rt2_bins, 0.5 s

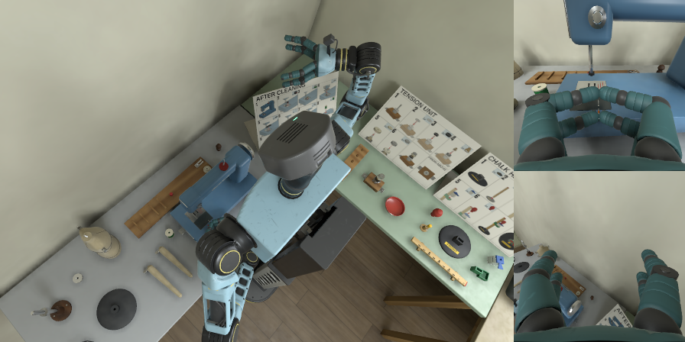R 303 -266 619, 78 56 -28, 61 -79 10, 112, tips 19 -66 131, 19 66 131, -19 66 131, -19 -66 131. L 221 136 83, 99 -6 -14, -6 -100 1, 0, tips 19 6 108, 19 -7 108, -19 -8 108, -19 7 109. Base. Camera -2 308 1290, 18 -35 -92, -73 -68 12

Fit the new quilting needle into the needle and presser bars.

0 128 128 128 128 128 128 0 128 128 128 128 128 128 128 128 128 128 128 128 143 154 139 129 136 97 255 128 128 128 128 128 128 128 128 128 128 128 128 128 128 128
